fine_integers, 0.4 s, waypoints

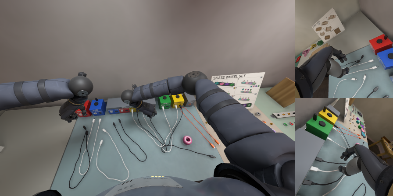R 466 -60 106, 2 -1 -100, -17 -99 1, 25, tips 15 27 124, 24 67 126, 6 67 125, -10 40 66, -22 39 60. L 420 300 244, 5 1 -100, 17 -99 0, 24, tips 15 -27 124, 23 -66 125, 6 -67 125, -10 -40 66, -21 -39 60. Base. Head -7 50. Camera 127 -9 681, 64 -8 -77, -12 -99 0
46612,-5974,10646,31194,-2663,291,2504,1481,2683,12439,2355,6653,12562,601,6721,12549,-970,4046,6607,-2156,3941,5968,41975,30038,24408,-31264,-2703,-846,2436,1501,-2722,12433,2346,-6635,12545,611,-6679,12544,-970,-4038,6618,-2145,-3921,5952,0,0,0,-1213,8715

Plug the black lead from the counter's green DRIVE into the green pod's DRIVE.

37773,-16457,10404,29684,-9921,332,2485,1479,2695,12440,2357,6645,12564,601,6787,12536,-971,4033,6535,-2139,3941,5972,41985,30046,24379,-31264,-2701,-847,2456,1511,-2702,12436,2394,-6653,12536,634,-6661,12537,-1022,-4040,6622,-2107,-3846,5958,18,0,2,-1209,8715
